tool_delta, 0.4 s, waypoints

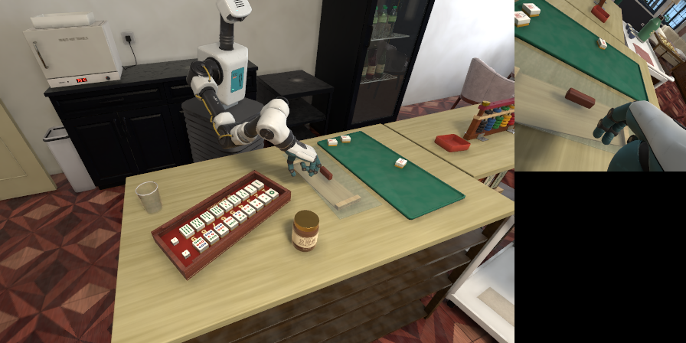R 139 526 699, 3 100 0, 99 -3 11, 43, tips 15 18 124, 23 76 125, 6 76 125, -10 40 66, -21 39 59. Base. Camera 611, -2 60 80, 100 3 0

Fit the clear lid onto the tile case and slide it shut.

R549609517500501470499t500500500i500499501m500500500r500500500l500500500 B500500500
